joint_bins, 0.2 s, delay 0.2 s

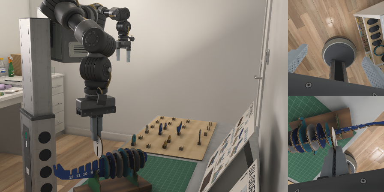R joints 77 139 -117 77 -57 17 -56, -167 -743 195, 0 0 -100, -100 5 0, 3. L joints 105 25 -98 107 -84 13 172, 501 168 332, 0 0 -100, 0 -100 0, 110. Torso joints 861. Base. Camera -604 -1583 515, 58 79 -20, 81 -59 3

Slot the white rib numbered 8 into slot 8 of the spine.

132 127 123 126 130 126 128 0 128 128 128 128 128 128 128 255 128 128 128 128
